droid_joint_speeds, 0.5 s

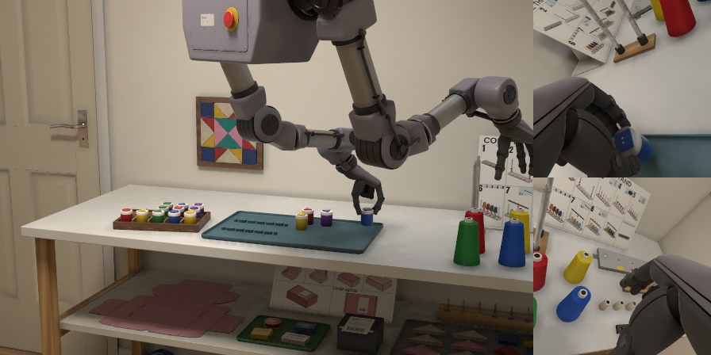R joints 18 -1 95 0 -76 0, 575 -267 262, 0 0 -100, 100 0 0, 96, tips 15 -12 123, 26 105 124, 5 106 125, -16 106 122, -40 102 103. L joints 18 -2 64 16 -49 -31, 566 205 79, 0 0 -100, -91 41 0, 30, tips 14 -23 125, 22 -69 125, 5 -68 125, -11 -40 61, -27 -38 55. Torso joints 738. Base. Camera -960 -1298 610, 60 78 -20, 79 -61 0

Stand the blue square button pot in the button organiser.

[0.00, 0.00, 0.00, 0.00, 0.00, 0.00, 0.00, 0.000, 0.000, 0.000, 0.000, 0.000, 0.000, 0.000, 0.000, 0.000, 0.000, 0.000, 0.000, 0.000, 0.000, 0.000, -0.31, 0.06, 0.61, -0.29, -0.19, 0.61, 0.84, 0.002, -0.003, -0.002, 0.000, 0.000, 0.000, 0.000, 0.000, 0.000, 0.000, -0.002, -0.006, 0.000, -0.002, -0.005, 0.000, 0.000, 0.000, 0.000]
